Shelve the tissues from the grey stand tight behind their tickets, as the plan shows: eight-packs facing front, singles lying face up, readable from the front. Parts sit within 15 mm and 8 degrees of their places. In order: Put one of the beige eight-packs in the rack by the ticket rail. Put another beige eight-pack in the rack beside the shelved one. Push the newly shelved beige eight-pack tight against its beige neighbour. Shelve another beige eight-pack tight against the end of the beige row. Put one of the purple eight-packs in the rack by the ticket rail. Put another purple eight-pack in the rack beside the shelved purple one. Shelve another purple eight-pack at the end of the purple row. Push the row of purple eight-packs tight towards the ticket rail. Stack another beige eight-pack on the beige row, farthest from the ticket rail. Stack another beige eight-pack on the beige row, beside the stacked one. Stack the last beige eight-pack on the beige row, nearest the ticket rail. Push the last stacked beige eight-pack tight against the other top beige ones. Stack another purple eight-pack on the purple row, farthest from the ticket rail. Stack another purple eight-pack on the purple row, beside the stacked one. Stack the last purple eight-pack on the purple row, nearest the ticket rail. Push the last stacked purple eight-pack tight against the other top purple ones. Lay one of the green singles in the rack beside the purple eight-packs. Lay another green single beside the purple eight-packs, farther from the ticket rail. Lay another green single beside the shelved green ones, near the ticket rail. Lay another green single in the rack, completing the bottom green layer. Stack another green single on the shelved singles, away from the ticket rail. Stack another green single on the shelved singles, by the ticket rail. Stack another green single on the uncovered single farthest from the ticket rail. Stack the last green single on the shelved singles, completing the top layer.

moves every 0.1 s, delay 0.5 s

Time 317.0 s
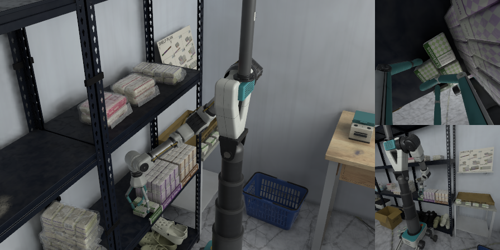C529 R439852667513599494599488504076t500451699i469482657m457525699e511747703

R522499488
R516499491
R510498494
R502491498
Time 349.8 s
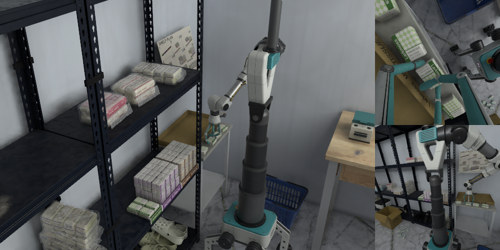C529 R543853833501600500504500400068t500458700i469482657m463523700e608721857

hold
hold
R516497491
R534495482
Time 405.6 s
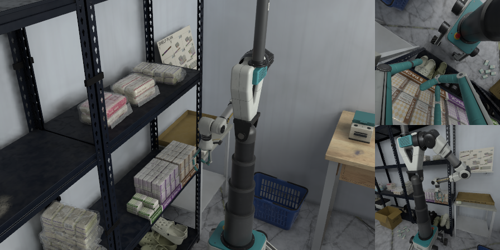C529 R524840735500600500461500408078t500451699i469482657m455526699e585740797

R508499513500497500500
R516500529500494500500
R526500548500490500500
R533500560500486500500
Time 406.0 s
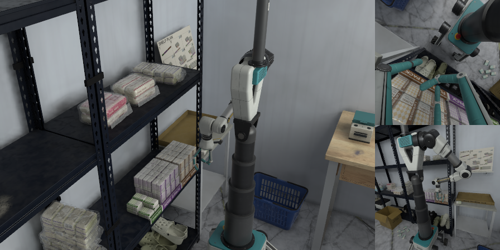C529 R525841737500600499461499408078t500451699i469482657m455526699e586739798

R537500568500483500500
R538500571501481500500
R537500572501480500500
R534500573501479500500
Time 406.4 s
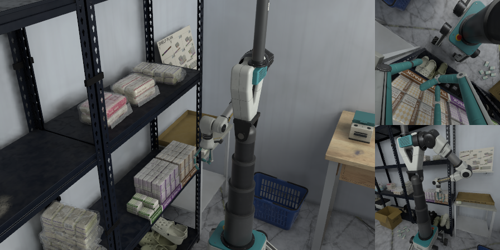C529 R526841740500600499463499407078t500451699i469482657m455526699e588737800

R525500575500480500500
R512500576500481500500
R492500573500483500500
R474501567500485500500e486485509
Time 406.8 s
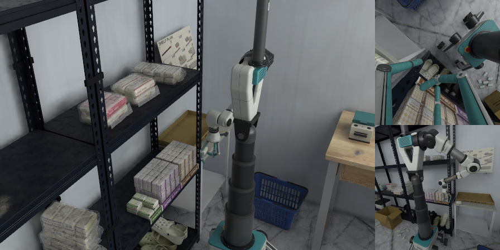C529 R536841757500600499477499403078t500451699i469482657m455526699e599724809

R459501555e474496506
R452501543e467503504
R456504524501498500500
R466506509
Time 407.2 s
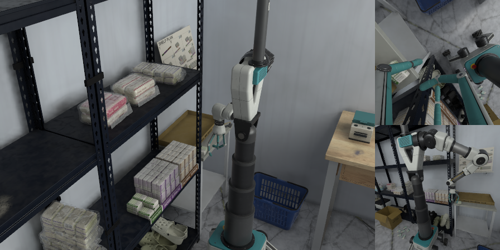C529 R546842783500600500501500400078t500451699i469482657m455526699e608711815

R479505499
hold
hold
hold
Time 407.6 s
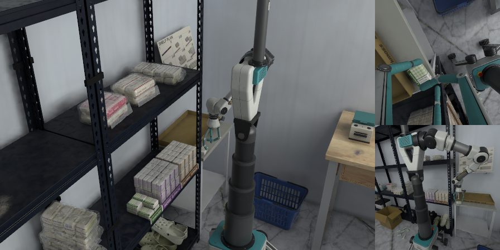C529 R536843802500600499514499401078t500451699i469482657m455526699e602708817

hold
hold
R501509500500499501500
R501518501
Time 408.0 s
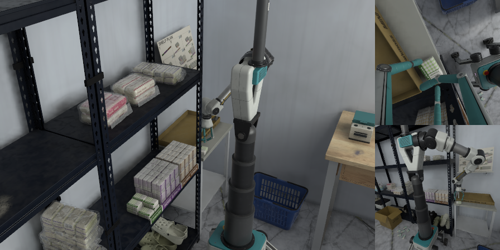C529 R528844805500600500514500401078t500451699i469482657m455526699e595711817

R501525501
R501525501
R501518499
R501510499
hold
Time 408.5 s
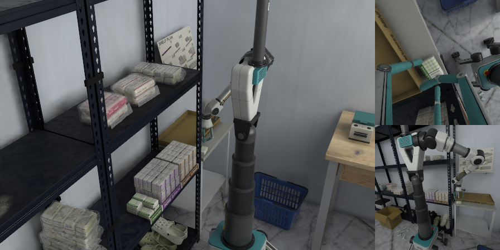C529 R527845805500600500515500401078t500451699i469482657m455526699e595712817

hold
hold
hold
Rt500509500m510494500
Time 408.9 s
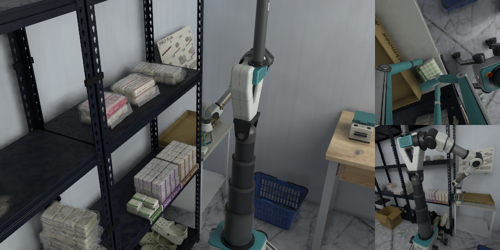C529 R527852805500600500515500401078t500451699i469482657m455526699e593716815

hold
hold
Rt500507500m507494500
Rt500510500m510491500
Rt500512499m513487499
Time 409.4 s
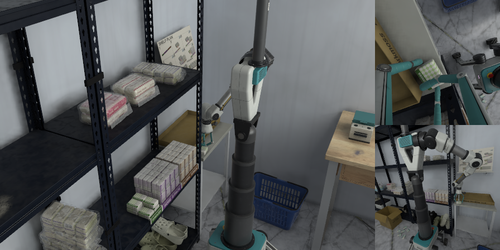C529 R527854805499600500515500401078t500451699i469482657m455526699e592717814

Rt500513499m515483498
Rt500514498m517480496
Rt500516497m517477495
hold
hold
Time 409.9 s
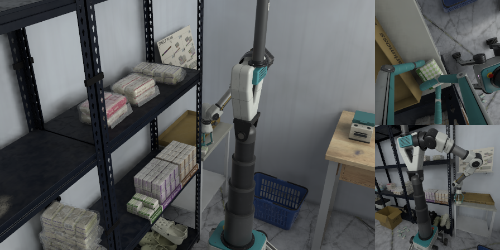C529 R527854805499600500515500401069t500458700i469482657m462524700e592717814

R502484502
R503472504
R502472504
R502481502
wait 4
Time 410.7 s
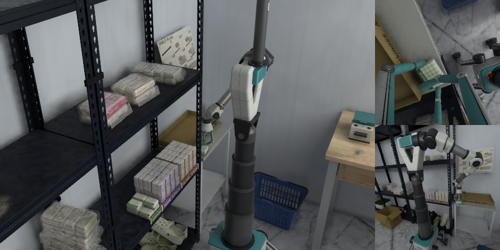C529 R528851806499600500515500401068t500459700i469482657m463524700e594715815

R517495490
R534490481500499500500
R555486470500495500500
R565482461500487500500
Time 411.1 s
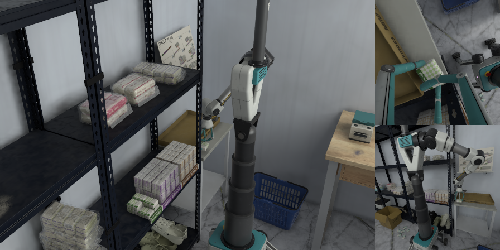C529 R528846807499600500515500401068t500459700i469482657m463524700e596712817

R564482451500472500500
R553482443500458500500
R534485437499448500500
R516488434499443500500e495505499
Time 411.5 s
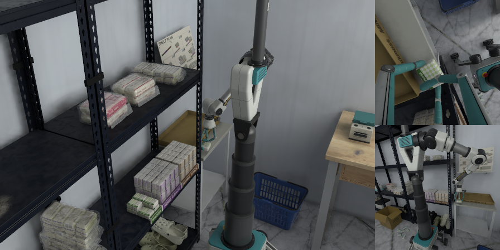C529 R532846805500600500515500401068t500459700i469482657m463524700e599711817

R498492434500441499500
R484495434500440500500
R473497432500440500500
R467498429500443500500
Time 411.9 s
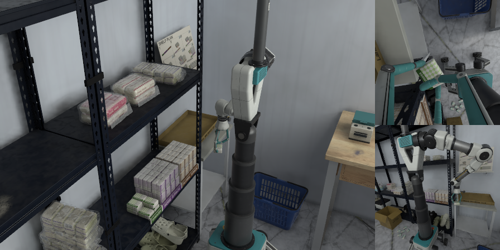C529 R551841791500600500538501408068t500459700i469482657m463524700e611705817

R463499425500456500500
R461499424500471500500
R465499431500485499500
R471498443
